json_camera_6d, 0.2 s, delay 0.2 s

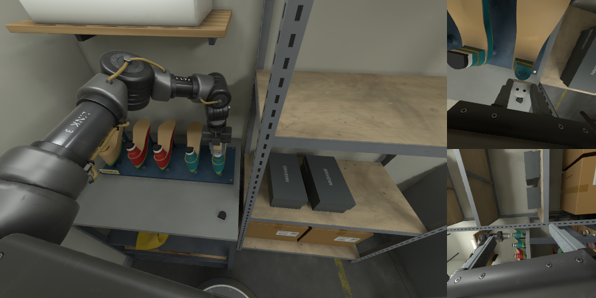R 215 604 488, 14 -79 60, 14 62 78, 110. L -25 9 731, 0 69 72, 100 6 -6, 36. Base. Camera 744, 0 -69 -73
{"right": {"position": [0.215, 0.604, 0.488], "rotation": [0.981, 0.027, -0.194, 0.137, 0.616, 0.776], "gripper": 0.110}, "left": {"position": [-0.025, 0.009, 0.731], "rotation": [0.084, -0.722, 0.687, 0.996, 0.060, -0.059], "gripper": 0.036}, "base": [0.000, 0.000, 0.000]}

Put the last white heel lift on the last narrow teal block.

{"right": {"position": [0.215, 0.604, 0.488], "rotation": [0.981, 0.026, -0.194, 0.137, 0.615, 0.776], "gripper": 0.110}, "left": {"position": [-0.023, -0.005, 0.748], "rotation": [0.101, -0.727, 0.680, 0.995, 0.072, -0.070], "gripper": 0.032}, "base": [0.000, 0.000, 0.000]}
